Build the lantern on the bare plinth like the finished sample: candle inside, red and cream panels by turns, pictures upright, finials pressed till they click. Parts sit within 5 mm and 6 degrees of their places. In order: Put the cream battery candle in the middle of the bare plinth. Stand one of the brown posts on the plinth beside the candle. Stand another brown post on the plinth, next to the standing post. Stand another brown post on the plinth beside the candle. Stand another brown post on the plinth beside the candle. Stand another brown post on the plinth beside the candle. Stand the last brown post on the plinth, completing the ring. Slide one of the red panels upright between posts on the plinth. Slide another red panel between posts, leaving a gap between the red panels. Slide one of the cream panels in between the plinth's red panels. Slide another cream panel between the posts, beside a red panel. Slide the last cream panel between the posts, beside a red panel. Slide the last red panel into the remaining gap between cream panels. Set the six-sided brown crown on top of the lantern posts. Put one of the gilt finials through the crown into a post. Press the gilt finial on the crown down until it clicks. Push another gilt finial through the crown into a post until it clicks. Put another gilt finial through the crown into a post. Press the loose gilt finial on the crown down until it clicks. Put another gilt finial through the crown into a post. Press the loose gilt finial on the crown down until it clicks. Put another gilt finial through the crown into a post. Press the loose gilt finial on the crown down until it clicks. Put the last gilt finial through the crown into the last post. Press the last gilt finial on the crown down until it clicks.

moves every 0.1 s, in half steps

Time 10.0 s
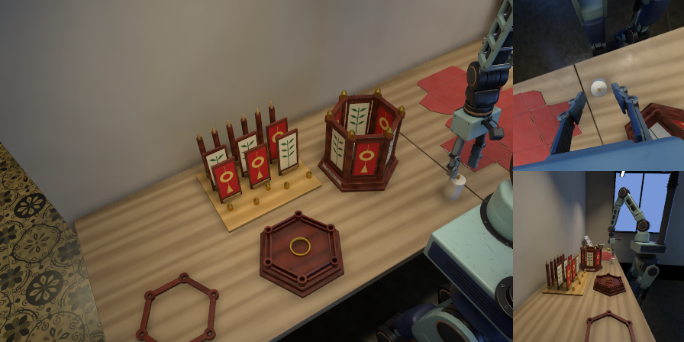C549 R624716429506599487410500457062e614562409

R502544502
R500554500
R500556498
R500550500
R500538500
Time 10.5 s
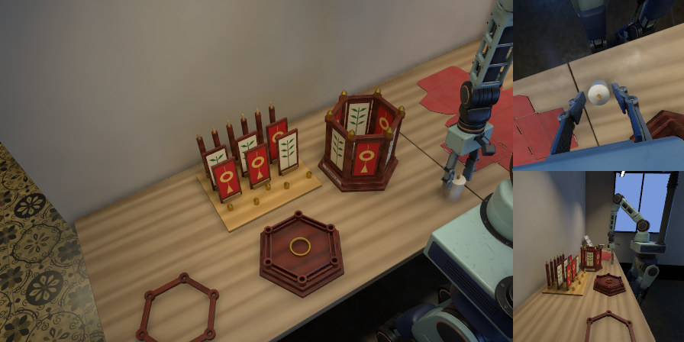C549 R624730429506599487410500457062e615573421

R500526500
R500512500
hold
R500500500
R500500500500500500476
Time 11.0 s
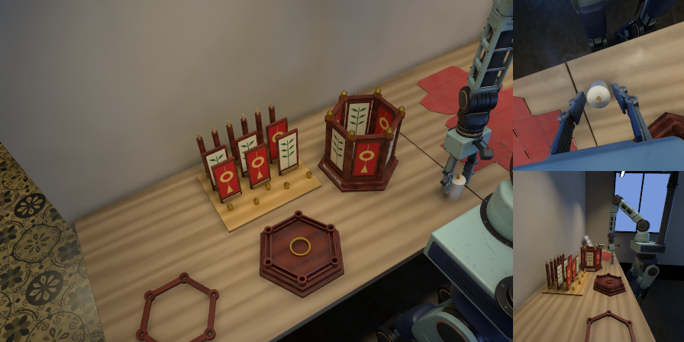C549 R624733429506599487410500457062e615576424

hold
hold
hold
hold
hold
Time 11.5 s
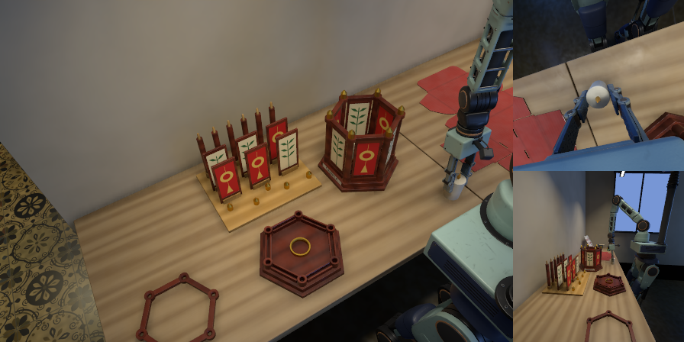C549 R624733429506599487410500457043e615576424

R500500500500500500493
hold
hold
R500500500500500500504
hold
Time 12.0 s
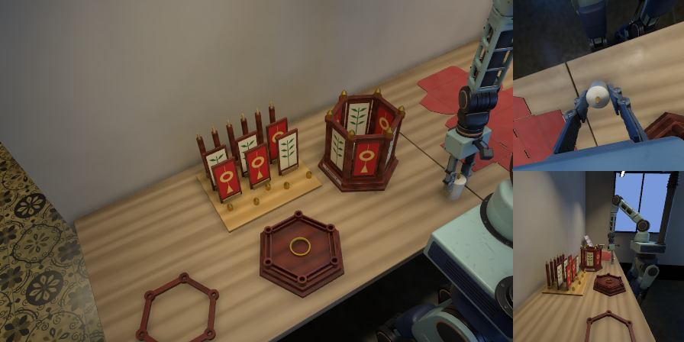C549 R624733429506599487410500457043e615576424

hold
R500484500
R498466500
R482460502
R462464504
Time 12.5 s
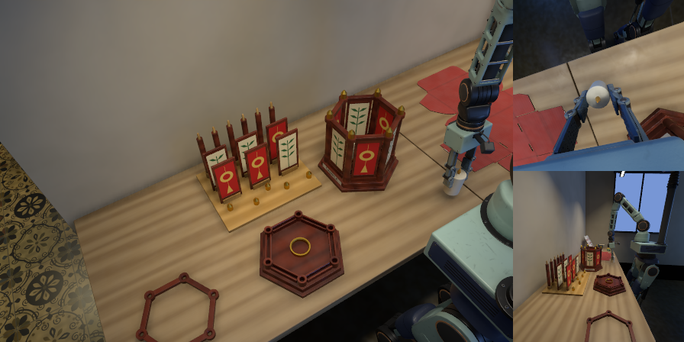C549 R621726429506599488410500457043e614571419

R438462504
R420460498
R408458488
R406460480
R406464476
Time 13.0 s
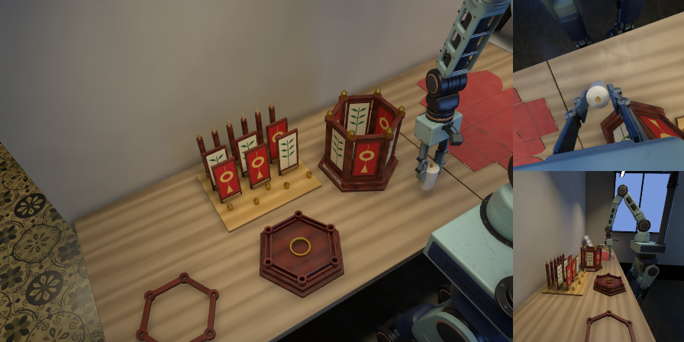C549 R601716428507599488410501457043e600563407

R404468472
R402474468
R402482464
R402492462
R402498460
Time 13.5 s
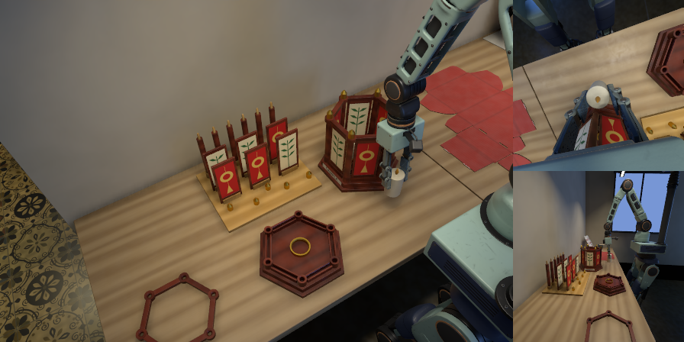C549 R572710417507599488410501457043e587559396

R402504458
R404506458
R406508456
R406508456
R404510456
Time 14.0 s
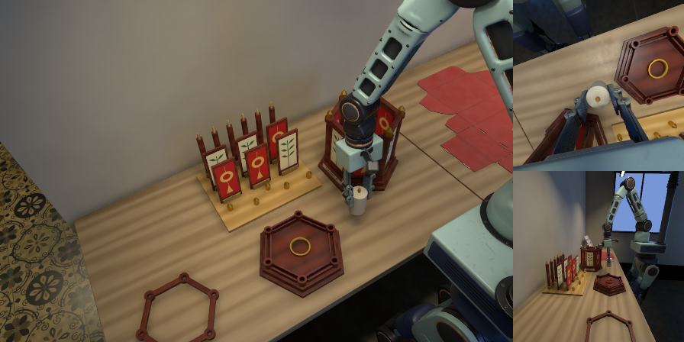C549 R545712406507599488410501457043e573563390

R404508454
R406508452
R408508452
R406510452
R408510452
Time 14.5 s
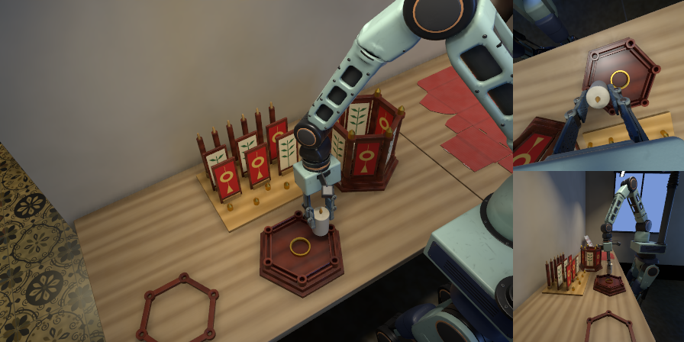C549 R522714394507599488410501457043e559569383

R420510458
R436510466
R462518480
R484522494
R496516500
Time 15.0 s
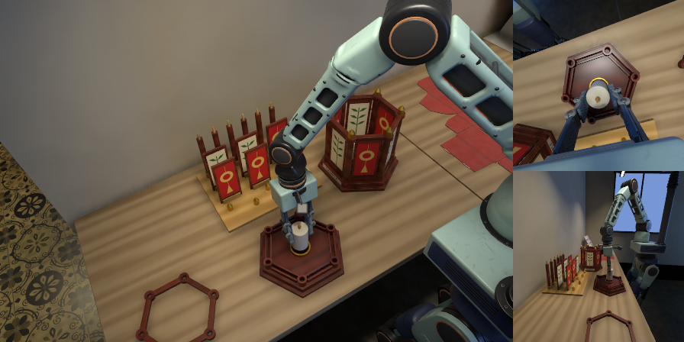C549 R508719386506599488410501457043e550576379

hold
hold
hold
hold
R502504500
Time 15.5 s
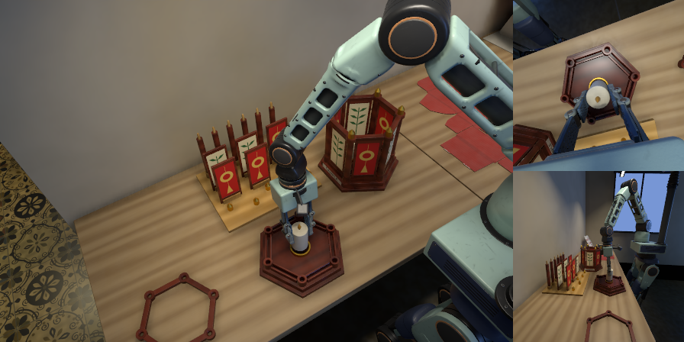C549 R508720386506599488410500457043e550576379

R502508500
R502510500
R502510500
R500510500
R500510500
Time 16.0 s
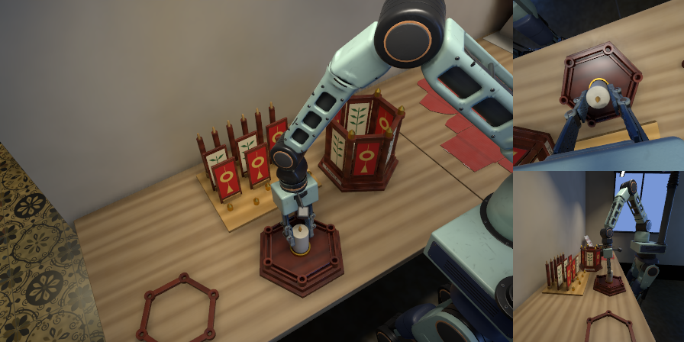C549 R508722386506599488410500457043e549578380

R500510500
R500510500
R500510500
R500510500
R500510500
